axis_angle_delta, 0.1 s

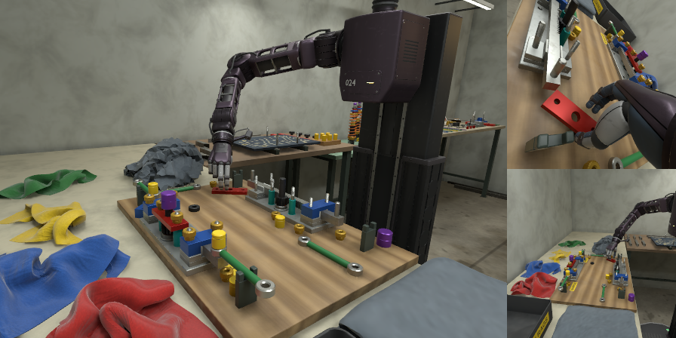R 420 -210 47, 0 0 -100, 60 80 0, 40, tips 13 13 104, 20 66 105, 5 66 105, -8 34 55, -18 33 50. Base. Camera 879 545 319, -58 -78 -25, -81 59 3

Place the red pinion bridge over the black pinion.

position: 0.1 0.2 -1.4; rotation: 0.03 -0.67 -0.74 0.7; gripper: 4.5; thumb: 0.0 -0.3 0.0; index: 0.0 0.3 0.0; middle: 0.0 0.3 0.0; ring: 0.0 0.0 0.0; little: 0.0 0.0 0.0
base: 0.0 0.0 0.0
